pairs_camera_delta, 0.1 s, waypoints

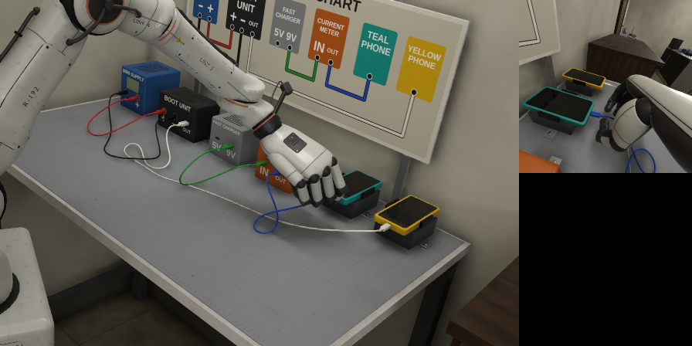R 134 57 1342, 24 76 61, 72 28 -64, 6, tips 24 47 155, 25 87 157, 9 61 105, -14 57 94, -30 55 85. Base. Camera 674, 14 -89 -44

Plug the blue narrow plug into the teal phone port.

position x=-8 y=-16 z=-24 rotation rx=-0.8 ry=-0.2 rz=+0.3 grip=-1 thumb thumb_x=+0 thumb_y=+0 thumb_z=+0 index index_x=+0 index_y=-1 index_z=+0 middle middle_x=+0 middle_y=+0 middle_z=+0 ring ring_x=+0 ring_y=+0 ring_z=+0 little little_x=+0 little_y=+0 little_z=+0 | base forward=+0 left=+1 turn_left=+0.0
